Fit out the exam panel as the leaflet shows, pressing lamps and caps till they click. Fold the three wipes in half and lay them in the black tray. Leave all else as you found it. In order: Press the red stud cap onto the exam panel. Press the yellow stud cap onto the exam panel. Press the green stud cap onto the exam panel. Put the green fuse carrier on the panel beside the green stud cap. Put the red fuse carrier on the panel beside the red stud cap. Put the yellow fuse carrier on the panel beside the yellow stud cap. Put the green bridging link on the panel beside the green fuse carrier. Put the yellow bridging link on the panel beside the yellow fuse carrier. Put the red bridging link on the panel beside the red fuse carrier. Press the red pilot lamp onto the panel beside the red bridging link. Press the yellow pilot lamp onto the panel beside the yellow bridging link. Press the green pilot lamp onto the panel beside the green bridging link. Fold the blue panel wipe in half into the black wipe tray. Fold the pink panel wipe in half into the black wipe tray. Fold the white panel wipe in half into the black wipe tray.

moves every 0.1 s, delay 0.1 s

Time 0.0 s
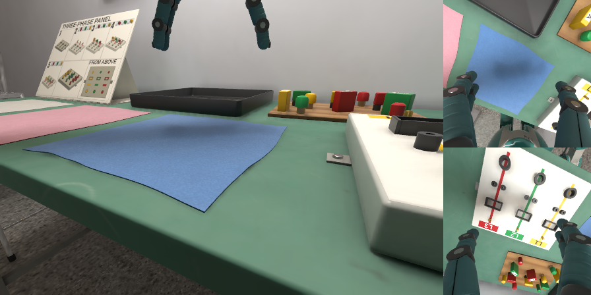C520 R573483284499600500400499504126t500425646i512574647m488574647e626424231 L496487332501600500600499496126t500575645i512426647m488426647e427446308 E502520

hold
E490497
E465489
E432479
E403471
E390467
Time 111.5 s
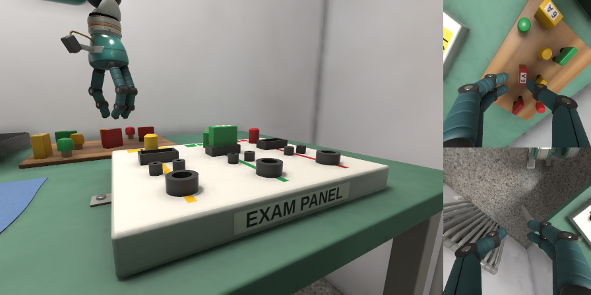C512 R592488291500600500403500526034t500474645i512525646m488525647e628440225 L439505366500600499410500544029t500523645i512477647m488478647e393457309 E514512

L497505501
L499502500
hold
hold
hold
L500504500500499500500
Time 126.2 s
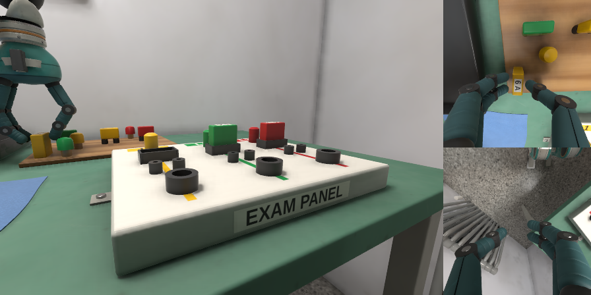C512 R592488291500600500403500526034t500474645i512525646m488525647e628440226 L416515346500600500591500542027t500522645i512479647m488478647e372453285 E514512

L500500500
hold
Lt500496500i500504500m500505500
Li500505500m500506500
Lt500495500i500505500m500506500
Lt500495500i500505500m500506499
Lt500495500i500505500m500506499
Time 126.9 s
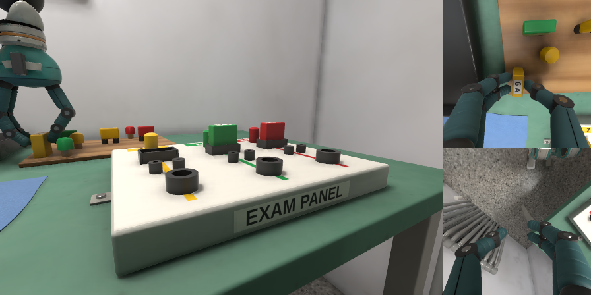C512 R592488291500600500404500526034t500474645i512525646m488525647e628440226 L416515346500600500591500542017t500518645i512483647m488484647e372453285 E514512

Lt500501500i500505500m500503500
Lt500496499i500503499m500503499
Lt500489496i500507497m500508497
Lt500482492i500511495m500512495
Lt500482492i500512495m500513495
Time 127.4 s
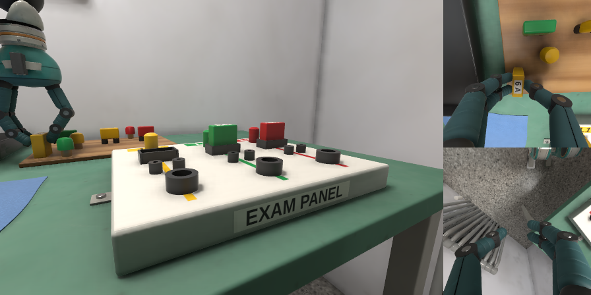C512 R592488291500600500404500526034t500474645i512525646m488525647e628440226 L416515346500600500591500542014t500516646i512486647m488486647e372453285 E514512

Lt500482492i500513494m500514494
Lt500483493
Li500513495
hold
hold
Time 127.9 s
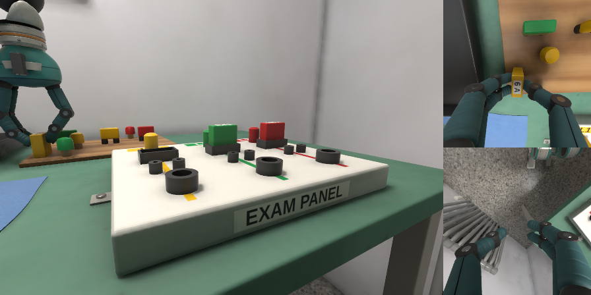C512 R592488291500600500404500526034t500474645i512525646m488525647e628440226 L416515346500600500591500542012t500515645i512486646m488486647e372453285 E514512

L500499500
L500498500
L500494500
L500490500
L500483500
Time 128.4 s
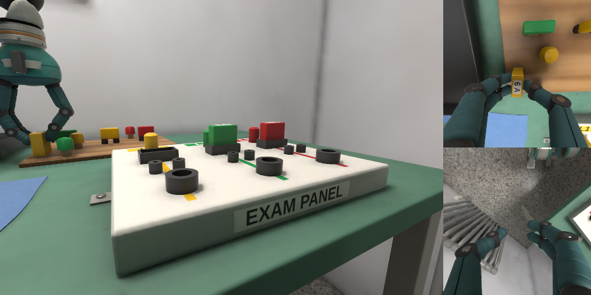C512 R592488291500600500403500526034t500474645i512525646m488525647e628440226 L416513346500600500591500542012t500515645i512486646m488486647e372453285 E514512

L501477500
L504472499501499501500
L507471497501501501500
L511478495500507500500
L515487494499513500500
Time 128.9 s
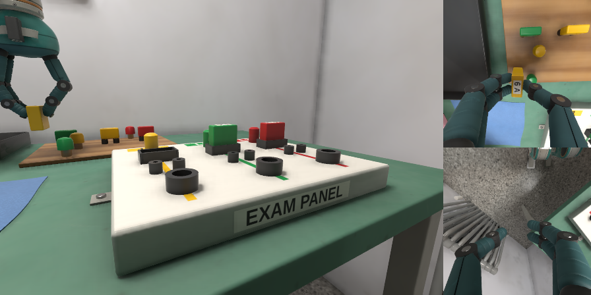C512 R592488291500600500404500526034t500474645i512525646m488525647e628440226 L417501345499600501591500542012t500515645i512486646m488486647e373452285 E514512

L520494492499516500500
L523497490500518500500
L525499488500518500500e505498507
L525499488500518500500
L525499489500518499500
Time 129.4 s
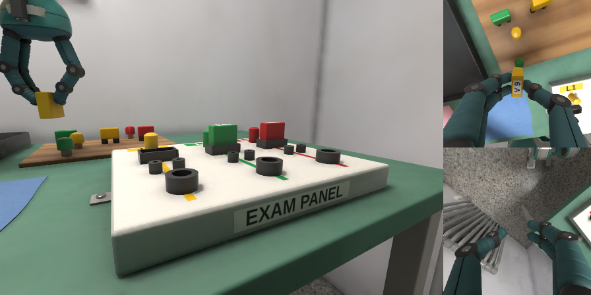C512 R592487291500600500403500526034t500474645i512525646m488525647e628440226 L428497340499600501599501513012t500515645i512486646m488486647e375452289 E514512

L525499489499518499500
L525499489499518500500
L525499489500518500500
L526500489500518500500
L526500489500518500500
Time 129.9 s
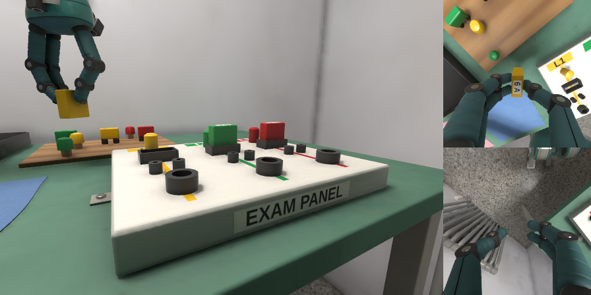C512 R592488291500600500403500526034t500474645i512525646m488525647e628440226 L443497333500600501597501475012t500515645i512486646m488486647e381454297 E514512

L525500489500518500500
L525501489499518499500
L526501489499518499500
L526501489500518500500
L525501489500518500500
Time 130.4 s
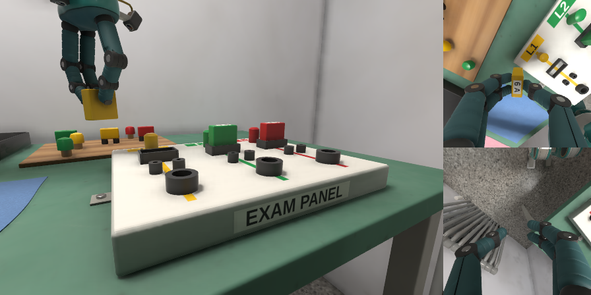C512 R592488291500600500404500526034t500474645i512525646m488525647e628440226 L457497327500600500583500444012t500515645i512486646m488486647e389457306 E514512

L525501489500518500500
L525501489500518500500e519501515
L524502489500518500500
L519502491499517500500
L515504494499515500500
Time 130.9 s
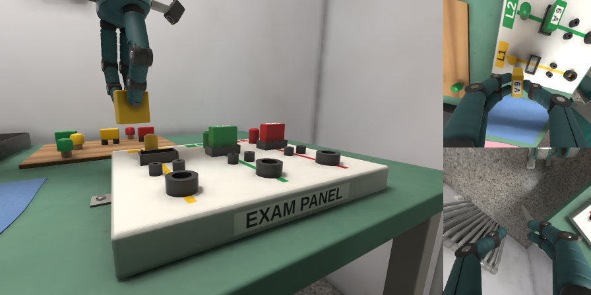C512 R592488291500600500404500526034t500474645i512525646m488525647e628440225 L470498321500600501561501421012t500515645i512486646m488486647e398458313 E514512

L514508495500510499500
L514512494500506499500
L509512495500503500500
L505510497500502500500
L502507499
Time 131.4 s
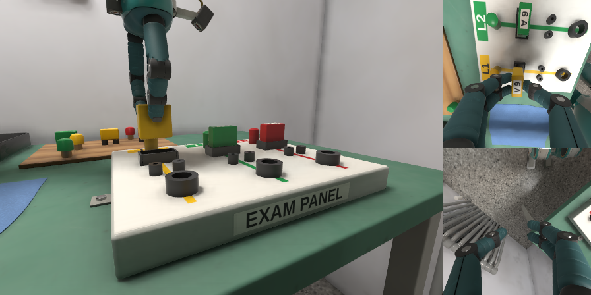C512 R592488291500600500403500526034t500474645i512525646m488525647e628440225 L477503318500600500546500411012t500515645i512486646m488486647e404462317 E514512

L501503500500501500500
hold
hold
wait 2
L500501500
L500502499500501500500
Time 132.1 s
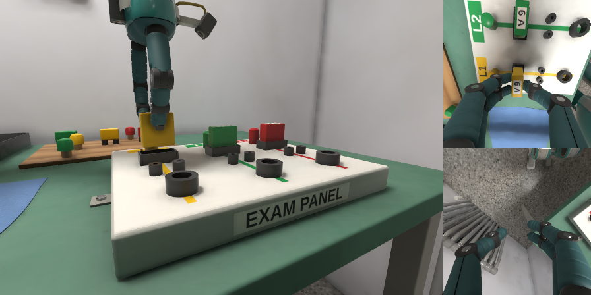C512 R592488291500600500403500526034t500474645i512525646m488525647e628440225 L478505318500600500545500411012t500515645i512486646m488486647e405463317 E514512

L499504499501502500500
L499505499
L500505500
L500505500
L500506500
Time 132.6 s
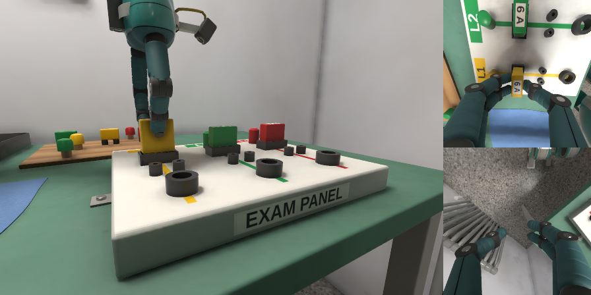C512 R592488291500600500403500526034t500474645i512525646m488525647e628440225 L477507317500600501544501410012t500515645i512486646m488486647e404464317 E514512

L500506500
L500505500
L500505500
L500505500
L500504499
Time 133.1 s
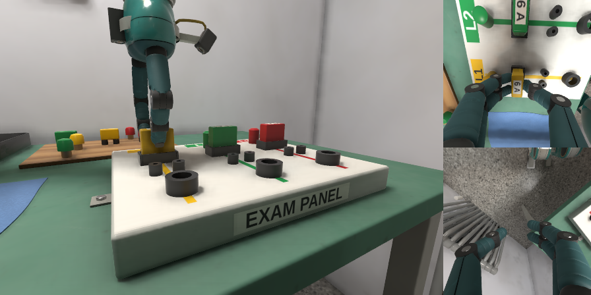C512 R592488291500600500403500526034t500474645i512525646m488525647e628440225 L477510317500600501544501410012t500515645i512486646m488486646e404465317 E514512

L500503500
L500503500
hold
hold
L500500500
hold
hold
hold
L500500500
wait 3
Lt500488495i500510496m500510496
Lt500496499i500503499m500503499
Lt500501500i500499500m500499500
Lt500502500i500498500m500498500
Lt500503500i500497500m500497500
Lt500503500i500497500m500497500
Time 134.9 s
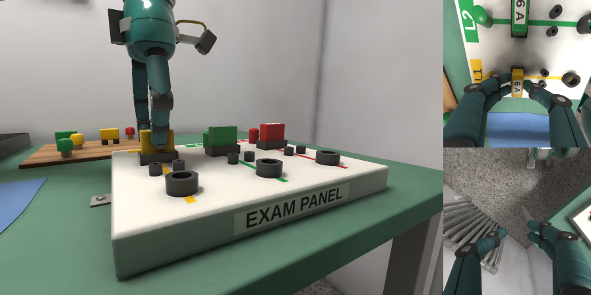C512 R592488291500600500403500526034t500474645i512525646m488525647e628440225 L477510317500600501544501410017t500518645i512483647m488484647e404465317 E514512

hold
Li500498500m500498500
Lm500498500
hold
Lt500501500
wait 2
L500499500
L500496500
L500489500
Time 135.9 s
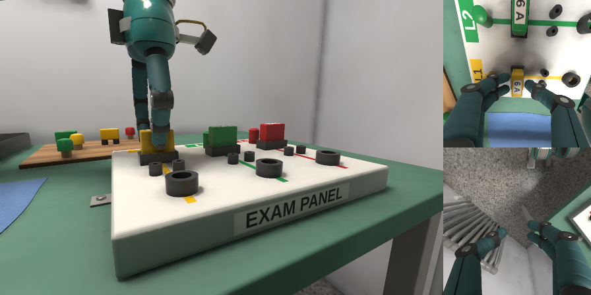C512 R592488291500600500403500526034t500474645i512525646m488525647e628440225 L477509317500600501544501410024t500521646i512481647m488480647e404465317 E514512

L498484501499500500500
L490481507
L481481514
L473487520499499500500
L468495524
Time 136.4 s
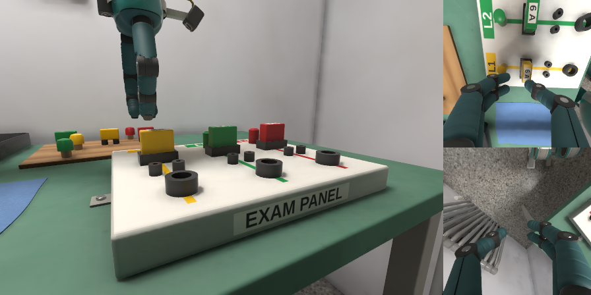C512 R592488291500600500403500526034t500474645i512525646m488525647e628440225 L470501323500600500544500410024t500521646i512481647m488480647e398461314 E514512

L466498526500499500500
L465499526
L466498525501499501500
L466499525500498501500
L466499526e486495486
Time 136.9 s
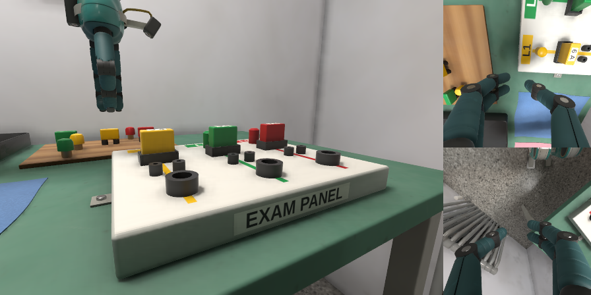C512 R592488291500600500403500526034t500474645i512525646m488525647e628440225 L451500337500600499546500411024t500521646i512481647m488480647e387460305 E514512

L466500526e488494487
L466500525501499500500
L465501525
L465501525500499500500
L466501526500498501500
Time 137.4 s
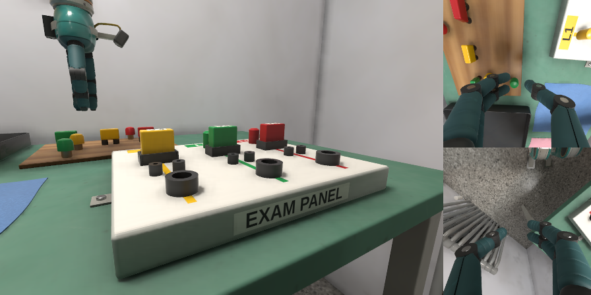C512 R592488291500600500403500526034t500474645i512525646m488525647e628440225 L432500351500600499547499412024t500521646i512481647m488480647e382458299 E514512

L466501526
L467502525501499500500
L468505523501499500500
L472508520
L481511514
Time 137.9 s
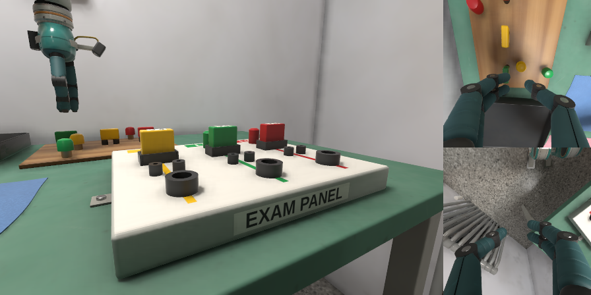C512 R592488291500600500403500526034t500474645i512525646m488525647e628440225 L416501364500600500550500413024t500521646i512481647m488480647e381459299 E514512

L490513509
L495510504
L498505501
hold
L501500500500499500500
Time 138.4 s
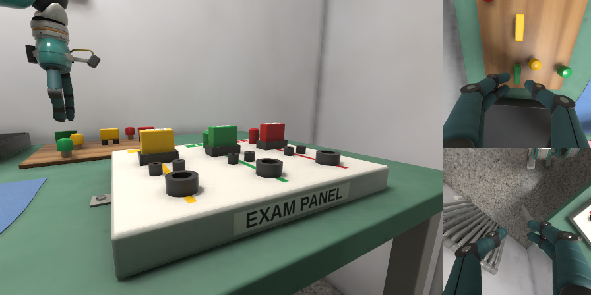C512 R592488291500600500403500526034t500474645i512525646m488525647e628440225 L412506367500600500549500413024t500521646i512480647m488480647e382461300 E514512

hold
hold
L500505500
L500511500
L499516500
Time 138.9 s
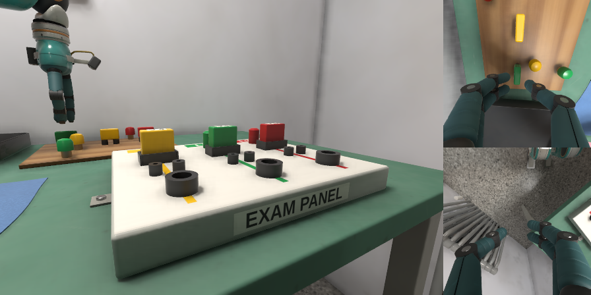C512 R592488291500600500403500526034t500474645i512525646m488525647e628440225 L412508367500600500550500414024t500521646i512481647m488480647e381462300 E514512

L499519500
L500517500
L500513500
L500507500
hold
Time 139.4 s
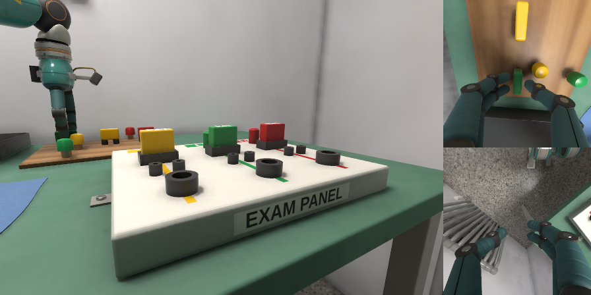C512 R592488291500600500403500526034t500474645i512525646m488525647e628440225 L412516367500600500550500414024t500521646i512481647m488480647e381464299 E514512

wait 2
Lt500495500i500505500m500505500
hold
Lt500495500i500505500m500505500
Lt500495500i500505500m500506500
Lt500495500i500505500m500506500
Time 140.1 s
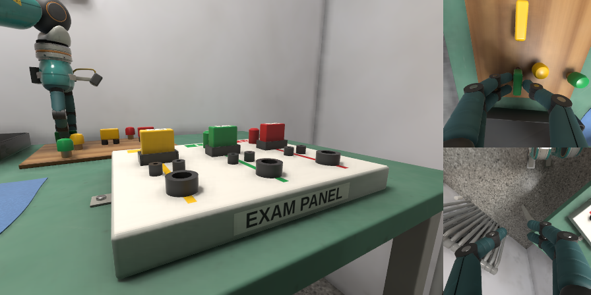C512 R592488291500600500403500526034t500474645i512525646m488525647e628440225 L412516367500600500550500414014t500516646i512485647m488485647e381464299 E514512

Lt500497500i500506500m500506500
Lt500496498i500503498m500503498
Lt500489495i500507496m500507496
Lt500483491i500511494m500511494
Lt500482492i500513495m500513495
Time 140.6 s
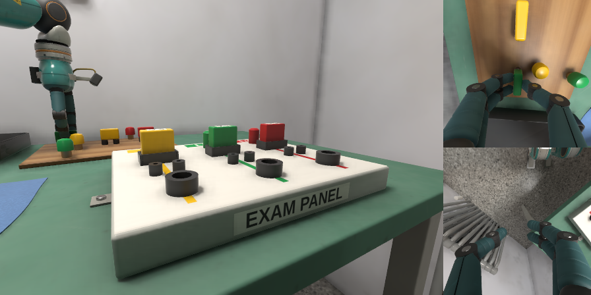C512 R592488291500600500403500526034t500474645i512525646m488525647e628440225 L412516367500600500550500414009t500514645i512488646m488488646e381464299 E514512

hold
Lt500484493m500513495
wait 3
L500499500
L500497500
L500495500
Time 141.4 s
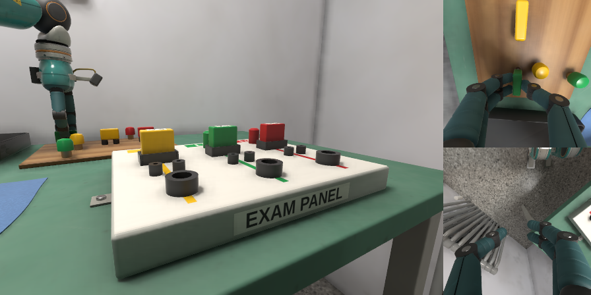C512 R592488291500600500403500526034t500474645i512525646m488525647e628440225 L412516367500600500550500414008t500513645i512487647m488487647e381464299 E514512

L500494500
L500494500
L500494500
L500494500
L500494501
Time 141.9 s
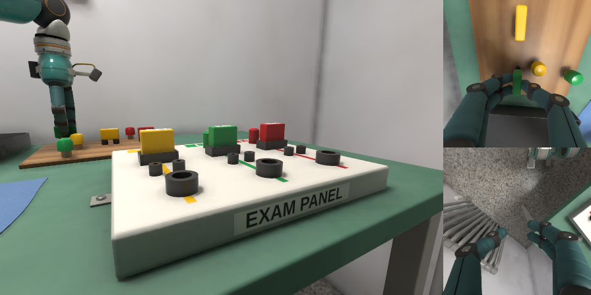C512 R592488291500600500403500526034t500474645i512525646m488525647e628440225 L412513367500600500550500414008t500513645i512487647m488487647e381463299 E514512

L500495500
L500496500
hold
hold
hold
